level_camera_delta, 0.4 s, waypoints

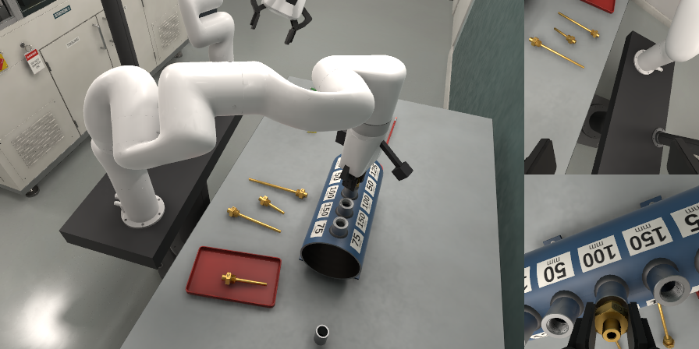R 206 605 554, 0 100 0, -67 0 -74, 26. L 24 447 914, -37 80 -47, -91 -41 3, 89. Camera 818, 0 73 68, 100 0 0

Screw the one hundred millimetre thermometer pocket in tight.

R499500499499608500474 L500500500
